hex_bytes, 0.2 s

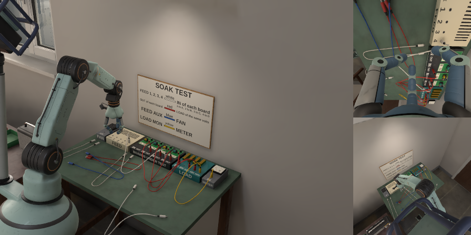R -294 959 1734, 1 100 0, 90 -1 44, 46, tips 0 -21 146, 47 27 147, -16 9 146. Base. Camera 1131, 1 45 89, 100 -3 0

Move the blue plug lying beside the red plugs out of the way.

98961F83B7FA80E6A7AC0800800800800800800800800800800800800
